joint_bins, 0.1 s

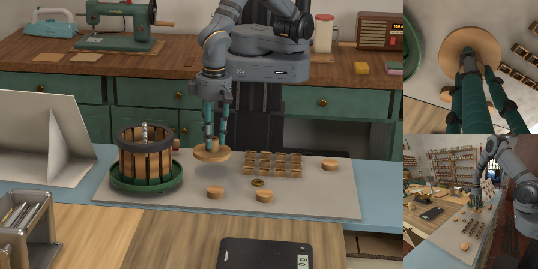R joints -61 95 42 98 -12 46 60, 465 -81 108, 1 0 -100, -96 27 -1, 38. Torso joints 850. Camera 2239 97 894, -91 -11 -40, -12 99 1

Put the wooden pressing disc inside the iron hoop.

138 119 120 121 122 147 121 58 128
